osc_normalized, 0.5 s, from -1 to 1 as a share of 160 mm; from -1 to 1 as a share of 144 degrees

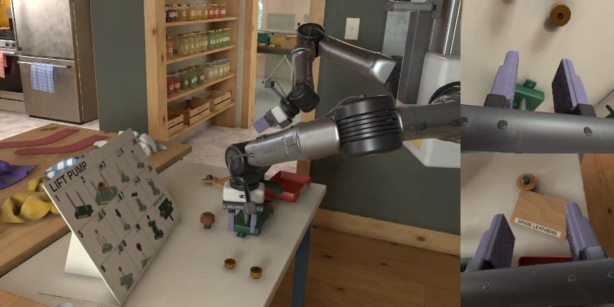R 495 -213 212, 75 -25 -62, -32 -95 0, 57. L 541 266 94, 1 0 -100, 100 -4 1, 39. Base. Camera 534 1226 617, 4 -94 -33, -100 -5 3

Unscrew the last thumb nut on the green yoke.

[0.000, 0.000, 0.000, 0.000, 0.000, 0.000, -0.22, -0.378, -0.512, 0.300, -0.001, -0.001, -0.338, 0.17, 0.000, 0.000, 0.000]
